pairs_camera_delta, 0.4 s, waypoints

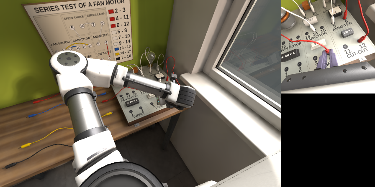R 110 22 654, -17 5 98, 96 -20 18, 11. Base. Camera 567, 0 -68 -74

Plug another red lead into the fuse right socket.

position x=+0 y=+14 z=+15 rotation rx=-0.3 ry=+0.1 rz=+0.0 grip=-11 | base forward=+0 left=+0 turn_left=+0.0
